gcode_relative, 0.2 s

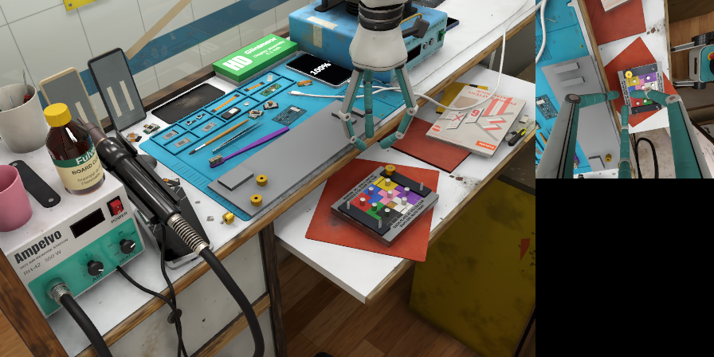R 628 -74 822, 0 0 -100, -73 68 0, 26, tips 0 -19 199, 17 9 199, -16 10 200. Base. Camera 235 498 1339, 57 -49 -65, -70 -71 -8

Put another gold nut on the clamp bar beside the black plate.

G91 G1 X16.1 Y32.1 Z2.5 A0.1 B0.1 C21.6 S25.2
